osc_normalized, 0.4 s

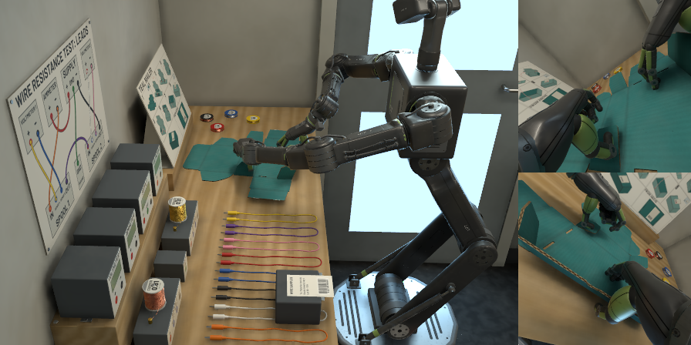R 398 -172 14, -1 0 -100, 99 -12 -1, 62, tips 14 23 124, 20 105 124, 3 96 121, -12 107 122, -29 104 102. L 569 -113 28, 10 -44 -89, -20 87 -45, 28, tips 16 -17 107, 16 -75 108, 6 -43 74, -9 -41 66, -21 -39 59. Base. Camera 486 1631 1051, 2 -85 -53, -100 -3 0

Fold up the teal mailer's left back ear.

[0.000, 0.000, 0.000, 0.000, 0.000, 0.000, 0.02, 0.000, 0.000, 0.000, 0.016, 0.017, -0.005, 0.012, -0.017, 0.000, 0.000, 0.000, 0.000, 0.000, 0.000, 0.000, 0.021, 0.130, 0.129, 0.113, 0.024, 0.000, 0.60, 0.004, -0.021, 0.000, 0.004, 0.016, 0.000, 0.000, 0.000, 0.000, 0.000, 0.000, 0.000, 0.000, 0.000, 0.000, 0.000, 0.000, 0.000]
